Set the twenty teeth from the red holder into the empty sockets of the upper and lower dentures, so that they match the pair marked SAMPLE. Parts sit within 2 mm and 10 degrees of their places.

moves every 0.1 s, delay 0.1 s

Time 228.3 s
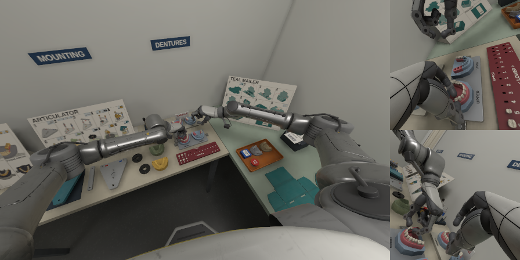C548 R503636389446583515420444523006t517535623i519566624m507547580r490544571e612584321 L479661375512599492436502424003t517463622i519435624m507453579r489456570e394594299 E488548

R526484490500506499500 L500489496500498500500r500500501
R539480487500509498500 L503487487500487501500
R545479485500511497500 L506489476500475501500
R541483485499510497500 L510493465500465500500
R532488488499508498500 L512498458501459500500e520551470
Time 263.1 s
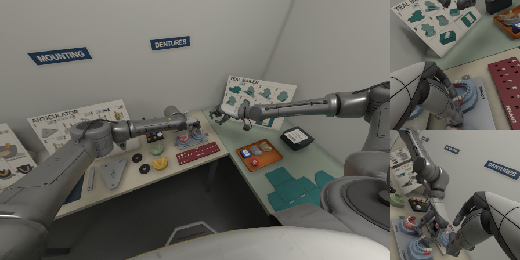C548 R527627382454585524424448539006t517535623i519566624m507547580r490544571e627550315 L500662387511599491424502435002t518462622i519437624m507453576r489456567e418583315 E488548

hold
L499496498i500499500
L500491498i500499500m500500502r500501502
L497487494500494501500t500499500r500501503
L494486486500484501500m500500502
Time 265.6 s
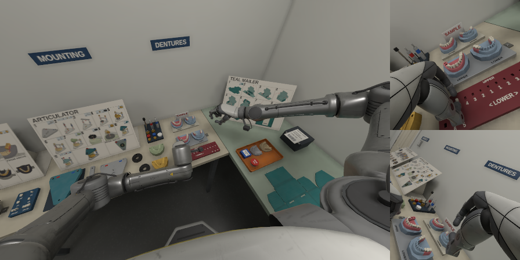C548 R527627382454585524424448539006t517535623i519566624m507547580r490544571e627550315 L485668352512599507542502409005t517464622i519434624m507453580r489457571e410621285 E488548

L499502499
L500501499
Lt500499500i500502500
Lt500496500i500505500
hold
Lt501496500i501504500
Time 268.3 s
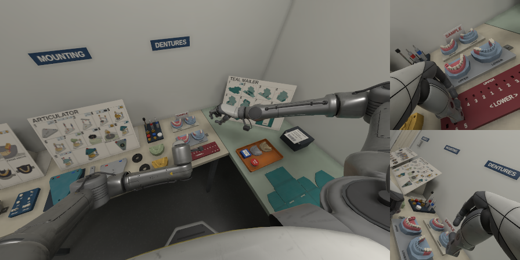C548 R527627382454585524424448539006t517535623i519566624m507547580r490544571e627550315 L485664353512599507540502408000t518459622i519439624m507453576r489457568e408619287 E488548

L495480510500518500500
L494486515500524500500e473473512
L493493518499527500500e473470512
L493497520499528499500e475471510
L492498521500528499500e479471510
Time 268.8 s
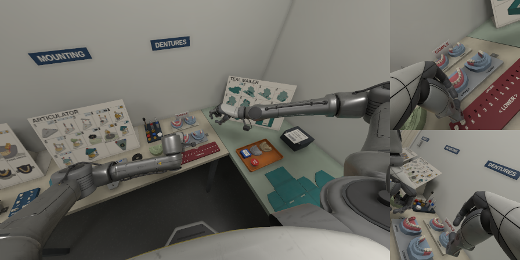C548 R527627382454585524424448539006t517535623i519566624m507547580r490544571e627550315 L483657360512599502503501400000t518459622i519439624m507453576r489457568e396606293 E488548

L492498521500527499500e482469512
L492498521500528499500e487467515
L493499520500528499500e491464517
L493499519500527499500e496460520
L493498517500526499500
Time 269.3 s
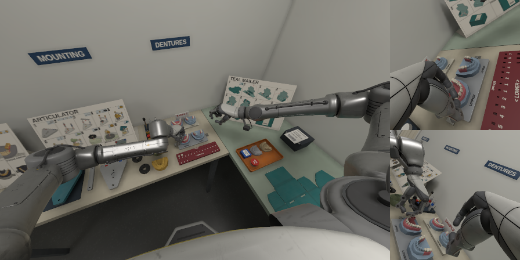C548 R527627382454585524424448539006t517535623i519566624m507547580r490544571e628550315 L480657371512599495454501411000t518459622i519439624m507453576r489457568e391588301 E488548

L494498514500522499500
L496498510500516499500
L497501504500509499500
L498504500
Lt500499500i500503499m500500499r500499499
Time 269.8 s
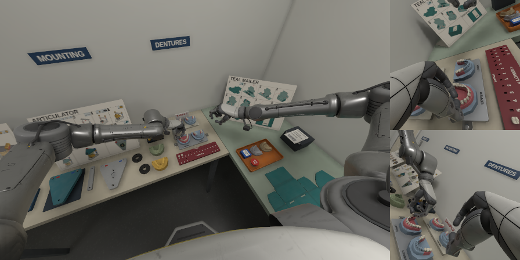C548 R527627382454585524424448539006t517535623i519566624m507547580r490544571e627550314 L477657376511599491430501429000t518459622i519439624m507453576r489457568e393576307 E488548

hold
hold
hold
L500503500500501500500
L499505500
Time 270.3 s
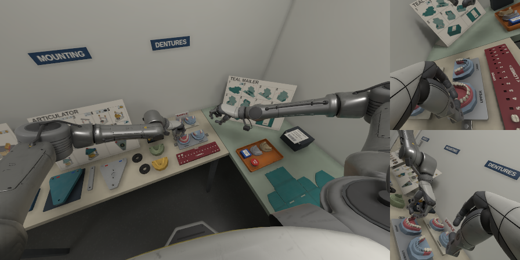C548 R527627382454585524424448539006t517535623i519566624m507547580r490544571e628550315 L478658376511599491430501429000t518460622i519440624m507453575r489456567e393576308 E488548

L499505499
L499504498
L499503498
hold
L500501499
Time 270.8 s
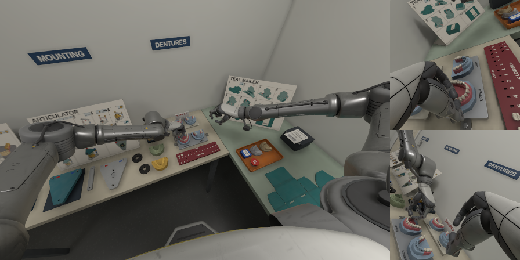C548 R527627382454585524424448539006t517535623i519566624m507547580r490544571e627550315 L478661376511599491429501429000t518460622i519440624m507453575r489456567e394577308 E488548

L500501499
hold
hold
Li500501499
Lt500499500
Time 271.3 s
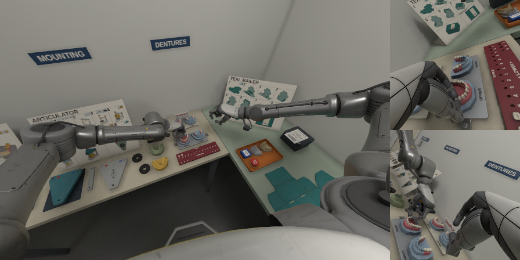C548 R527627382454585524424448539006t517535623i519566624m507547580r490544571e627550315 L478661377511599491429501429000t518460622i519440624m507453575r489456567e394577308 E488548

Lt500501500i500499500
hold
Lt500501500i500499500
Lt500501500i500499500
Lt499504500i499497500
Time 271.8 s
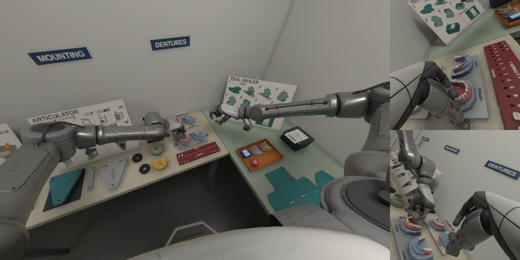C548 R527627382454585524424448539006t517535623i519566624m507547580r490544571e627550315 L478661377511599491429501429000t518461623i519439624m507453575r489456567e394577308 E488548

Li499496500
Lt500502500m500500502r500500501
Lr500501502
Li500499500m500500502r500501503
L499494498m500500502r500501503
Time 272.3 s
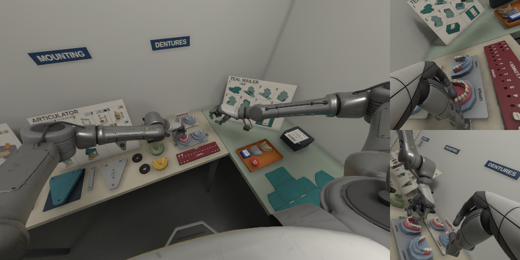C548 R527627382454585524424448539006t517535623i519566624m507547580r490544571e627550315 L478661377511599491429501429005t517465623i518435624m507453577r489456569e394577308 E488548

L499489497500498500500m500500502r500500502
L499487491500490500500m500500502
L499489484500480500500m500500502
L499494475501471500500
L499498469501465500500
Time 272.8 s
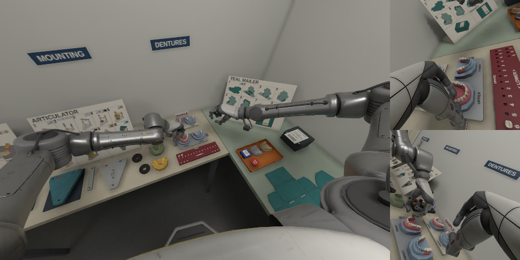C548 R527627382454585524424448539006t517535623i519566624m507547580r490544571e628550314 L477656371512599494450501414005t517465622i519434624m507453580r489456571e389587300 E488548

L498500466501463500500
L499500466501462500500e509543476
L500502465500462500500e517540480
L499505467500463500500e524538483
L500513472500467501500e528536485
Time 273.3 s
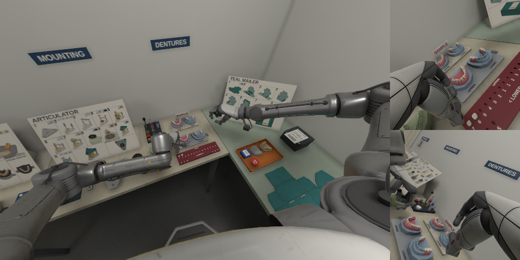C548 R527627382454585524424448539006t517535623i519566624m507547580r490544571e627550315 L476657355514599504515502401005t517465622i519434624m507453580r489456571e393610287 E488548

L500519479500472501500e529531487
L500519488500483501500e520520491
L500514494500493501500e510509496
L500508497500498501500
hold
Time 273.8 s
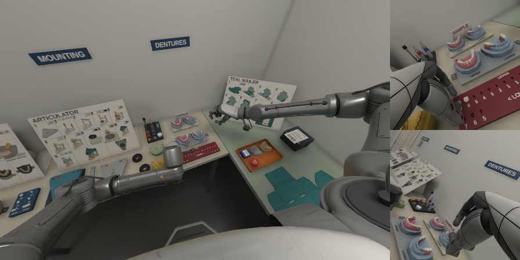C548 R527627382454585524424448539006t517535623i519566624m507547580r490544571e627550315 L477665349512599508541502409005t517465622i519434624m507453580r489456571e401620282 E488548

L499500499
hold
hold
L499502499
L499506500
L499507499
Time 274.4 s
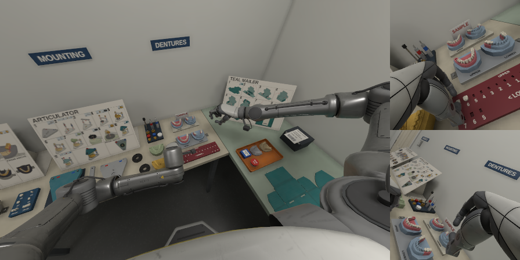C548 R527627382454585524424448539006t517535623i519566624m507547580r490544571e627550315 L476667349512599507542502409005t517465622i519434624m507453580r489456571e402620282 E488548

L499505499
L499503499
L500502499
hold
Lt500496500i500503500
L499501499t501495500i501505500
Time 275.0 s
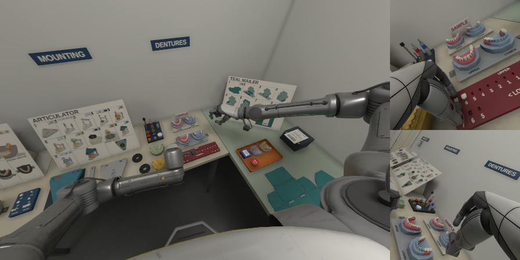C548 R527627382454585524424448539006t517535623i519566624m507547580r490544571e627550315 L476669350512599508541502409004t517464622i519434624m507453580r489456571e402621281 E488548

hold
Lt501495500i501504500
Lt500501500i500504500
Lt500499500i499500500
Lt500498499i500501499m500500498r500500499
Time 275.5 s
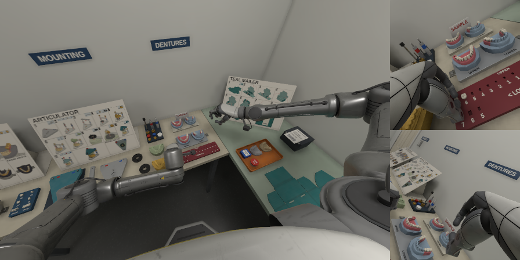C548 R527627382454585524424448539006t517535623i519566624m507547580r490544571e627550315 L476669350512599508541502409000t518461622i519440624m507453580r489456571e402621281 E488548

Lm500500497r500500497
Lt500497499m500500497
Lm500500497r500500497
hold
hold
